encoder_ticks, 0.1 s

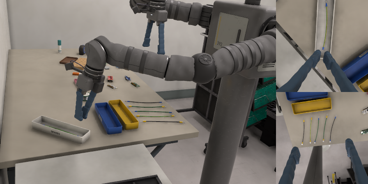R joints 95 36 -73 121 -125 133 -145, 399 -115 1094, 0 0 -100, 5 -100 0, 124. L joints 72 4 -57 44 84 -100 12, 744 61 898, 22 -10 -97, -76 -64 -11, 8. Camera 916 942 1372, -37 -85 -38, -93 37 8
3125,2458,1219,3419,626,3557,398,124,2867,2093,1398,2543,2998,911,2184,8

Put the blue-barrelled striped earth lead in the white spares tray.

3126,2458,1218,3419,626,3557,398,124,2882,2127,1408,2631,3059,818,2265,48
